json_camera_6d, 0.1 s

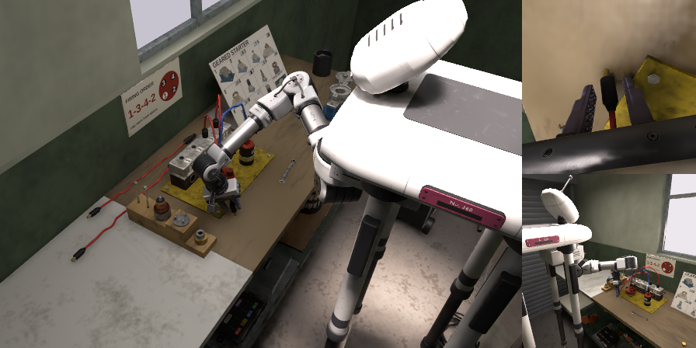R -95 109 1520, 29 57 77, -96 22 20, 34. Base. Camera 1145, 4 -73 -68
{"arm": {"position": [-0.095, 0.109, 1.520], "rotation": [0.061, 0.793, -0.606, -0.955, 0.223, 0.195], "gripper": 0.034}, "base": [0.000, 0.000, 0.000]}

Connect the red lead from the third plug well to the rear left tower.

{"arm": {"position": [-0.096, 0.108, 1.520], "rotation": [0.061, 0.793, -0.606, -0.955, 0.223, 0.195], "gripper": 0.000}, "base": [0.000, 0.000, 0.000]}
